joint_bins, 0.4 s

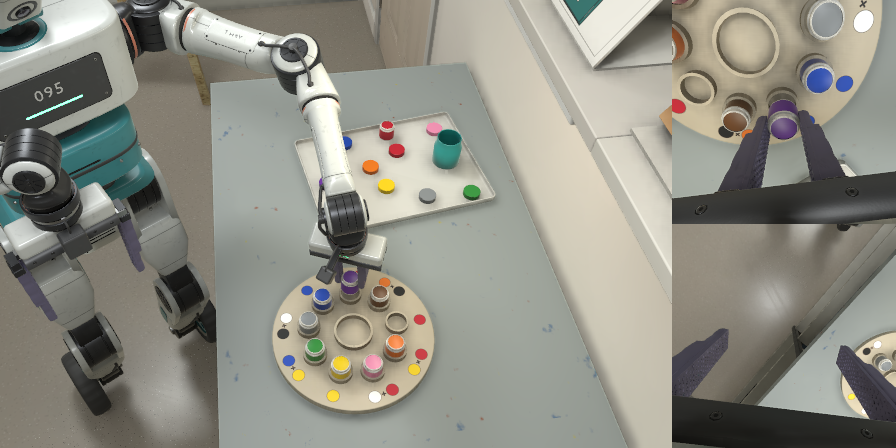R joints 116 25 -95 87 -67 97 -118, 466 -100 313, 0 0 -100, 0 100 0, 128. L joints 92 30 -110 58 -83 85 -27, 567 312 78, -12 17 -98, -81 -58 0, 35. Torso joints 378. Camera 1108 -157 1123, -49 39 -78, 62 79 1

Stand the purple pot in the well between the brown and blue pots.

128 128 128 128 128 128 128 255 124 127 128 125 127 124 126 57 128
